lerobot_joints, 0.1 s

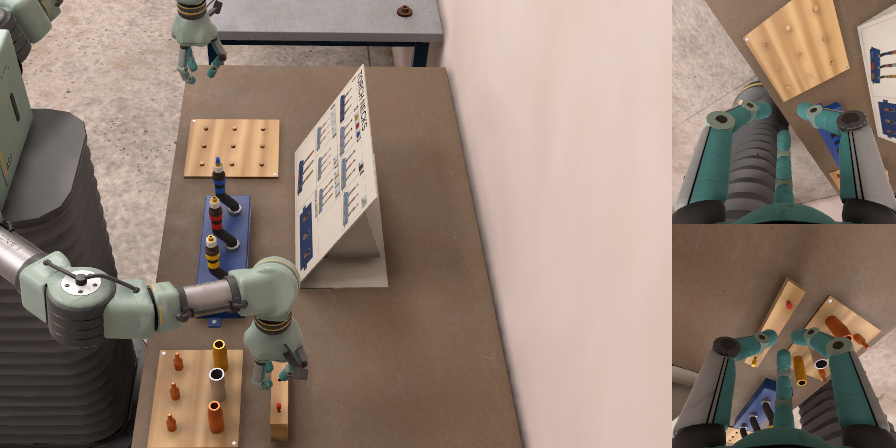R joints 93 45 -103 67 -113 98 -9, 588 -382 129, -1 0 -100, -100 0 1, 19, tips 0 -17 146, 16 9 147, -15 8 146. L joints 107 64 -96 117 -118 117 14, 413 328 245, 0 0 -100, 100 0 0, 35, tips 0 26 146, 22 -13 146, -22 -13 146. Torso joints 335. Base. Camera 627 -1221 1375, 5 69 -72, 100 -3 3
{"right_j1.pos": 93.5, "right_j2.pos": 44.9, "right_j3.pos": -103.4, "right_j4.pos": 66.9, "right_j5.pos": -112.9, "right_j6.pos": 97.7, "right_j7.pos": -8.6, "right_grip.pos": 14, "right_thumb_x.pos": 0.0, "right_thumb_y.pos": -17.4, "right_thumb_z.pos": 146.5, "right_index_x.pos": 15.7, "right_index_y.pos": 9.1, "right_index_z.pos": 146.6, "right_middle_x.pos": -15.4, "right_middle_y.pos": 8.5, "right_middle_z.pos": 146.4, "left_j1.pos": 107.4, "left_j2.pos": 64.0, "left_j3.pos": -95.7, "left_j4.pos": 117.2, "left_j5.pos": -118.2, "left_j6.pos": 117.1, "left_j7.pos": 14.3, "left_grip.pos": 25, "left_thumb_x.pos": 0.0, "left_thumb_y.pos": 25.9, "left_thumb_z.pos": 146.2, "left_index_x.pos": 22.0, "left_index_y.pos": -12.6, "left_index_z.pos": 146.4, "left_middle_x.pos": -22.3, "left_middle_y.pos": -13.0, "left_middle_z.pos": 146.1, "t1.pos": 334.8, "forward.pos": 0.0, "left.pos": 0.0, "turn_left.pos": 0.0}

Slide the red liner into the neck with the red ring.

{"right_j1.pos": 90.9, "right_j2.pos": 45.3, "right_j3.pos": -102.9, "right_j4.pos": 61.5, "right_j5.pos": -112.0, "right_j6.pos": 94.7, "right_j7.pos": -13.0, "right_grip.pos": 14, "right_thumb_x.pos": 0.0, "right_thumb_y.pos": -17.4, "right_thumb_z.pos": 146.4, "right_index_x.pos": 15.3, "right_index_y.pos": 8.4, "right_index_z.pos": 146.7, "right_middle_x.pos": -15.5, "right_middle_y.pos": 8.5, "right_middle_z.pos": 146.3, "left_j1.pos": 107.4, "left_j2.pos": 64.0, "left_j3.pos": -95.7, "left_j4.pos": 117.2, "left_j5.pos": -118.2, "left_j6.pos": 117.1, "left_j7.pos": 14.3, "left_grip.pos": 25, "left_thumb_x.pos": 0.0, "left_thumb_y.pos": 25.3, "left_thumb_z.pos": 146.2, "left_index_x.pos": 21.7, "left_index_y.pos": -12.0, "left_index_z.pos": 145.8, "left_middle_x.pos": -22.7, "left_middle_y.pos": -12.2, "left_middle_z.pos": 146.0, "t1.pos": 334.8, "forward.pos": 0.1, "left.pos": -0.1, "turn_left.pos": 0.0}
